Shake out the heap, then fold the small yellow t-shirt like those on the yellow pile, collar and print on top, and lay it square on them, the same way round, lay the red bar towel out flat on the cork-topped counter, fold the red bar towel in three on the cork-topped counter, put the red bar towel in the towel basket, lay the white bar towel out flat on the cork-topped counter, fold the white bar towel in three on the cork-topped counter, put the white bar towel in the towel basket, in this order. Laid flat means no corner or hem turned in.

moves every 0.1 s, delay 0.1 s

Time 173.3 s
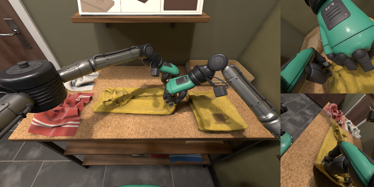C548 R531598328501600500400501507000t515539625i522548625m505550626r487547621l472549609e600580266 L535597354516599503402516487000t516464624i522449626m503455625r487453622l472451610e439547300 E500538

R475484503500500496500 L475485502500497493500
R474485502499500496500 L473485502500497493500
R473486502499500496500 L472487502501497494500e469499492
R472487502500500496500 L472489502501498494500e471500491
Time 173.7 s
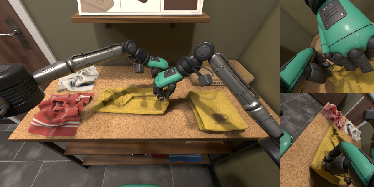C548 R520591329507600499401507507000t515539625i522548625m505550626r487547621l472549609e592577276 L524591355526596505405526482000t516463623i522449626m503455625r487453622l472451610e425548297 E500538

R472490502500500495500 L471491502501498494500
R472493502500500496500 L471494502500498495500
R471496503500500496500 L471496502500499496500
R472498503500500496500 L472499502501500496500
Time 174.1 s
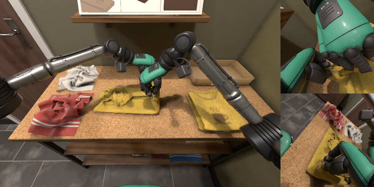C548 R509588330513599499401513507000t515540625i522548625m505550626r487547621l472549609e584575282 L513588356533594507408533480000t516463623i522449626m503455625r487453622l472451610e416549293 E500538

R472499502500500497500 L471500502501500496500
R471500502500500498500 L471501502500500496500e483505489
R470500503500500498500 L471501502500500496500
R470501502500500497500 L470501503501500497500
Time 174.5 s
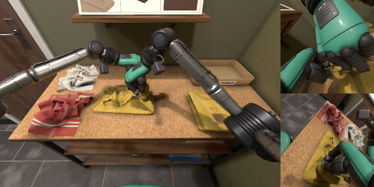C548 R495588331518598498402518507000t515540625i522548625m505550626r487547621l472549609e571572289 L499588357539592508410540481000t516463623i522449626m503455625r487453622l472451610e406553287 E500538

R471500502501500497500e481485512 L470501502500500498500
R471500502501500498500e486478513 L471501502500500498500
R471500503500500498500e484478512 L472502502500501498500
R472501503500500498500e479484509 L472502503
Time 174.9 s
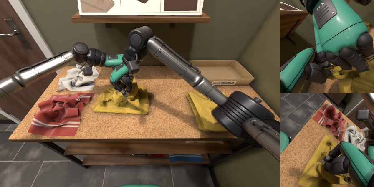C547 R484589332523597498403523507000t515540625i522548625m505550626r487547621l472549609e565567293 L488588358542590509412543481000t516463623i522449626m503455625r487453622l472451610e402555283 E500538

R472503503500500498500 L472503503
R473504502500500498500 L473503502
R474506502 L474507501500501500500
R474509502501500499500 L474509502
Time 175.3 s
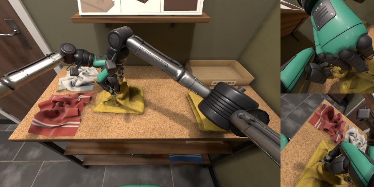C547 R471591333526596498404526506000t515540625i522548625m505550626r487547621l472549609e552561296 L475590360543590509412544482000t516463623i522449626m503455625r487453622l472451610e398556279 E500538

R474511502501500498500e477488502 L474512503500502500500
R474513502500500498500e479482503 L474514502500503500500
R475515502500500498500e479482501 L475516502500503500500
R476516502e478484500 L476517502499503500500
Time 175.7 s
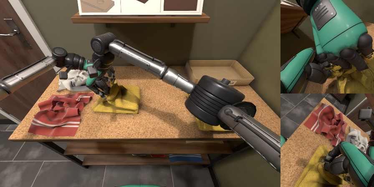C548 R461596334529596497405529506000t515540625i522548625m505550626r487547621l472549609e544556297 L465595361544590508412544485000t516463623i522449626m503455625r487453622l472451610e397557278 E500538

R481513502e482487499 L481514501
R487510501501501500500e486491499 L487510501500501501500
R493505500e492494500 L494504500
Re498498501
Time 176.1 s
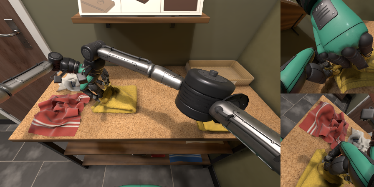C547 R453601335531595498405531507000t515540625i522548625m505550626r487547621l472549609e535550296 L457601361544590506411544487000t516463623i522449626m503455625r487453622l472451610e398559278 E500538

R501499500500500500500 L500500500
hold
L500499500500501500500
hold
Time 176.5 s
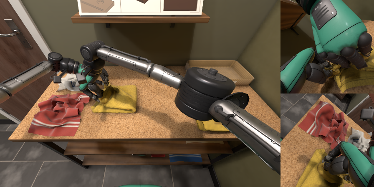C547 R454601335531595498405531507000t515540625i522548625m505550626r487547621l472549609e535550296 L457601361543590506411544488000t516463623i522449626m503455625r487453622l472451610e398559278 E500538

hold
R499503497500500499500 L499503497500500499500
R497506494500500498500 L498506494500500498500
R496507492500500498500e496497500 L497508493501500498500
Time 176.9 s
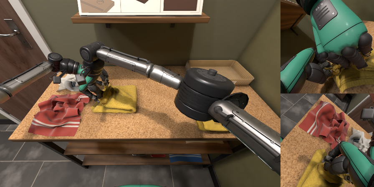C547 R453602334532595498406532507000t515540625i522548625m505550626r487547621l472549609e534550296 L457602360545589506412545488000t516463623i522449626m503455625r487453622l472451610e398560277 E500538

R497507493500500498500e498495500 L497507494501500498500
L498504496
hold
L501500500
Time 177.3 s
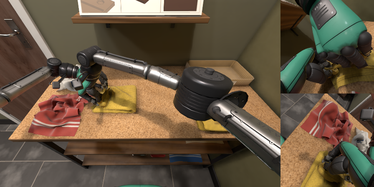C547 R452604332534594498406534507000t515540625i522548625m505550626r487547621l472549609e533549296 L456604359546588507412547488000t516463623i522449626m503455625r487453622l472451610e397561276 E500538

hold
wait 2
Rt504531485i497485493m499492495r500502501l499502500 L499499500t502473487i497519491m502505496r500498500l500498500
R498499499t502513494i498499498m499503498r500511501l498510501e498495500 L498499500t501488495i498504497m501495499r499489501l498491501
R497499499t500492499i499513501m499514500r499516501l500517501e496493501 L497499500t499507500i499489499m501481500r499481500l499482500
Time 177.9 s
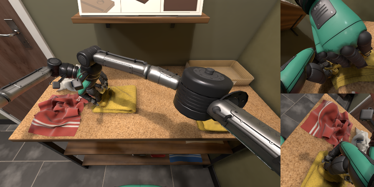C547 R452604332534594497406534507000t515540624i522550625m504551626r487548622l472550609e533548296 L456604359546588506412547488000t516462623i522448626m503454625r487452622l472450610e397561276 E500538

R496499500t500483501i499517501m500518501r500516500l501519500e495494500 L496499500t499514502i499488499m500480501r500485500l500482500
R496499500t501481501i500517500m500515500r501509499l501512499 L496499500t499517502i500484499m501482500r501493499l501489499
R496498500t500488500r501508499l501507499 L497498500t500510501i500489500m501491500r501494499l501493499
R497499500t500497500i500504499m500502500 L497499499t500503500i500495500m500497500
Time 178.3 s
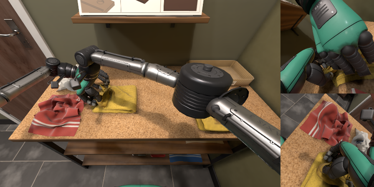C547 R451604332534594498406534507028t515525624i521568626m504569625r487565621l472570609e531546296 L455604359546588507412547488028t515475624i521432625m504432625r487435622l472431610e397561276 E500538

R497499500 L496499499
R496498500m500499500 L496499500t500499500i500501500r500498500
R496498499 L496498500
R497499500
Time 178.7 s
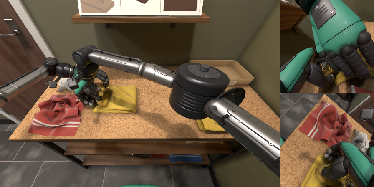C547 R449604332534594498406534507030t515524625i521570625m504569625r487569621l473572609e529546295 L453604359546588507412547488031t515476624i521430625m504430625r488430621l472428609e396561275 E500538

R498499500 L498499500
hold
hold
hold
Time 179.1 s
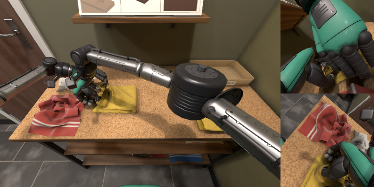C547 R448603332534594498406534507030t515524625i521570625m504569625r487569621l473572609e528546295 L452603359546588507412547488031t515476624i521430625m504430625r487430621l472428609e396561275 E500538

hold
R496498500t500499500i500501500m500501500r500502500l500501500 L499498500t500502500i500499500m500498500r500498500l500498500
R493495500t500494500i500506500m500507500r500507500l500507500 L497495501t500507500i500493500m500493500r500493500l500492500
R491492500t500490500i500509500m500510500r500510500l500509500 L494491502t500510500i500490500m500491500r500490500l500490500
R490490500500500501500i500508500l500508500 L492489501499500501500l501493500e496491501
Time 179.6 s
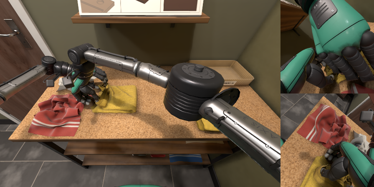C547 R446601332534594497406534507041t515519625i521575625m504575625r487576621l473578609e525545293 L451601359546588507412547488042t515482624i521424625m504424625r487424621l472421609e396560276 E500538

R493488500500500502500 L491489500499500502500t500504500
R496487500500500502500 L490488500500499502500i500499500r500499500l500499500
R500486501501501503500 L489485498500499503500
R503485500501503503500e515491507 L485484496499497503500
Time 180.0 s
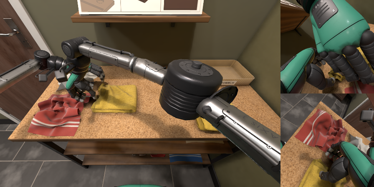C548 R443596332531595498405531507050t515514625i521579625m504579625r487580621l473582609e525543293 L446596359543590506411544487050t515486624i521421625m504421625r487420621l472418609e393556274 E500538

R509483499501506504500e526487511 L481482493499494504500
R515482499501510505500e535488513 L477479491499491506500
R520481499501514506500 L475478489498488506500
R524482498501516506500 L473479489498486506500
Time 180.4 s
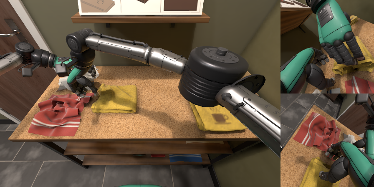C547 R448590332524597496405525519050t515514625i521579625m504579625r487580621l473582609e534539298 L438589356536593509410537477050t515486624i521421625m504421625r487420621l472418609e387552269 E500538

R526484498501517506500e543499507 L474480489498485506500
R525486498502517506500 L476482490498486506500
R524490499501516504500 L480486492498488505500
R523495500501516503500 L485489493498490503500
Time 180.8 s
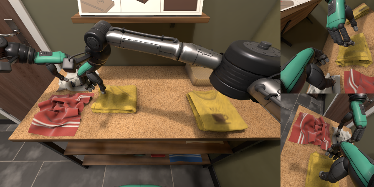C547 R459583331513599494412514545050t515514625i521579625m504579625r487580621l473582609e556537301 L425581352524596513415527455050t515486624i521421625m504421625r487420621l472418609e378544256 E500538

R522498501501515502500 L489492494499491502500
R522499501501514501500 L491494495499492502500
R522500501501514501500 L492495495499493501500
R522500501502514501500 L493496494499494501500
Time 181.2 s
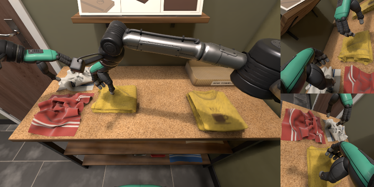C547 R469583331508599493424511564050t515514625i521579625m504579625r487580621l473582609e567537300 L421578349519597514421524444050t515486624i521421625m504421625r487420621l472418609e376541250 E500538

R523500501502514501500 L493496494499494502500
R523499501501514501500 L494496494499494502500
R523500501501514501500 L495496494499494501500
R523500502502514501500e518496495 L495496493499494501500
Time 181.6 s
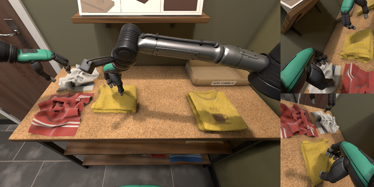C547 R479583332504600494439507579050t515514625i521579625m504579625r487580621l473582609e576536298 L418577347516598514426521436050t515486624i521421625m504421625r487420621l472418609e374539245 E500538

R523500502502514501500e519495494 L496497493499494501500
R524500502501514501500 L496497493499494501500
R525501502501514500500 L497497493499495501500
R525501503502514500500 L498498492499496501500
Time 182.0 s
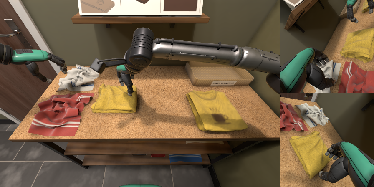C547 R489583333501600496457504590050t515514625i521579625m504579625r487580621l473582609e584535296 L416576344513598514431519430050t515486624i521421625m504421625r487420621l472418609e373537241 E500538

R524501503502515500500 L499498493500496500500
R525501503501515500500 L500498493500496500500
R525501503501514500500 L501498492499497500500
R525501504502514500500 L501499492499498501500
